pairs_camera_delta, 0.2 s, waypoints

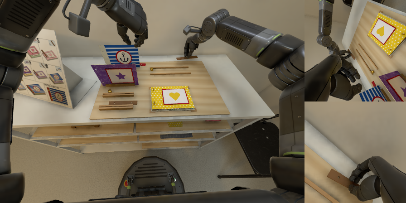R 215 -280 616, 0 57 82, -15 -81 56, 7, tips 15 36 124, 23 56 125, 7 59 126, -10 41 58, -22 41 53. L -68 -206 354, -19 2 98, -98 -2 -19, 9, tips 15 -35 124, 21 -59 126, 4 -59 125, -12 -60 122, -28 -62 109. Base. Head -3 47. Camera 1269, 1 -57 -82

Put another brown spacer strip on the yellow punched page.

R: position x=-19 y=+17 z=-18 rotation rx=+0.0 ry=-4.2 rz=-6.0 grip=-7 thumb thumb_x=+1 thumb_y=+6 thumb_z=-2 index index_x=-1 index_y=-1 index_z=+0 middle middle_x=+0 middle_y=-3 middle_z=-1 ring ring_x=+0 ring_y=-1 ring_z=+1 little little_x=+0 little_y=+0 little_z=+0 | L: position x=+0 y=+0 z=+0 rotation rx=-0.4 ry=-0.1 rz=+0.0 grip=+1 thumb thumb_x=+0 thumb_y=+0 thumb_z=+0 index index_x=+0 index_y=+1 index_z=-1 middle middle_x=+0 middle_y=+0 middle_z=+0 ring ring_x=+0 ring_y=+0 ring_z=+0 little little_x=+0 little_y=+0 little_z=+0 | base forward=+0 left=+0 turn_left=+0.0
